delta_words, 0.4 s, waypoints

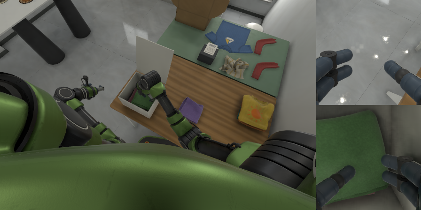R -65 735 336, 14 99 -7, 87 -15 -46, 33, tips 0 -25 145, 12 24 146, -12 25 146. L -395 686 385, -17 73 66, 98 17 7, 40, tips 0 29 146, 12 -28 146, -12 -28 147. Base. Camera 821, 0 93 36, 100 0 0

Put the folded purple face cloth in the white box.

R right 2 up 3 near 1 tipnear 1 tipright 3 close 1t500501500i500500500 L right 0 close 1t500500500i500500500m500500500 B500500500
